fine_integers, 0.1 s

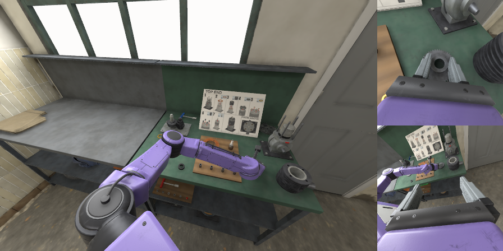R 314 -277 398, 66 56 -50, 53 -82 -21, 94. L 678 74 28, 81 -6 -59, -8 -100 0, 43. Head 43 38. Camera 113 59 613, 58 54 -61, 68 -73 0
31377,-27727,39753,-23214,-5424,-12335,9400,67779,7369,2846,27661,-1103,14120,4299,7491,6545

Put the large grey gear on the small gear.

31453,-27718,39743,-23226,-5404,-12334,9400,67734,7695,4637,27722,-1140,14049,2694,7467,6545
